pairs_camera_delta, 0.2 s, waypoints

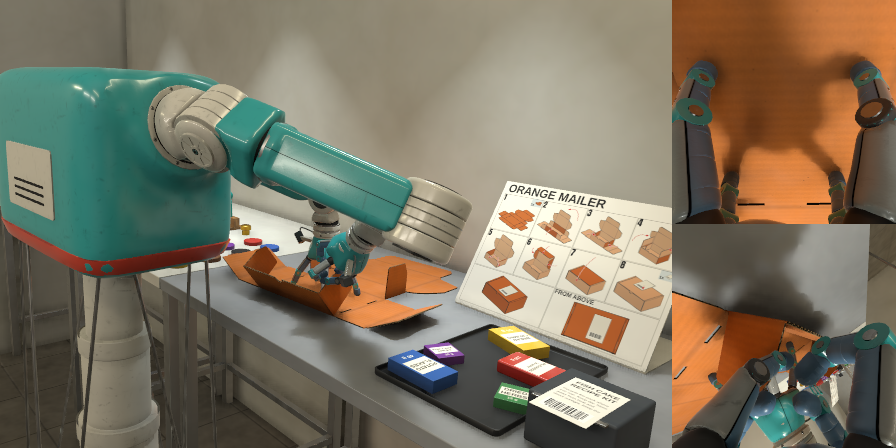R -22 110 1197, -50 60 62, -50 -79 36, 4, tips 0 2 122, 19 0 91, 0 19 91, -19 0 91. L -26 149 1354, -4 97 22, 0 -22 98, 126, tips 0 73 123, 73 0 123, 0 -74 122, -74 0 123. Base. Camera 448, 4 -98 -21

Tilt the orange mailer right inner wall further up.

R: position x=+17 y=-4 z=+16 rotation rx=+0.1 ry=+0.1 rz=-0.1 grip=+4 thumb thumb_x=+0 thumb_y=-4 thumb_z=+2 index index_x=+0 index_y=+0 index_z=+0 middle middle_x=+0 middle_y=+0 middle_z=+0 ring ring_x=+0 ring_y=+0 ring_z=+0 | L: position x=-2 y=+10 z=+2 rotation rx=+0.4 ry=+0.1 rz=+0.3 grip=-7 thumb thumb_x=+0 thumb_y=-2 thumb_z=+1 index index_x=-4 index_y=+0 index_z=+1 middle middle_x=+0 middle_y=+4 middle_z=+1 ring ring_x=+2 ring_y=+0 ring_z=+1 | base forward=+0 left=+0 turn_left=+0.0
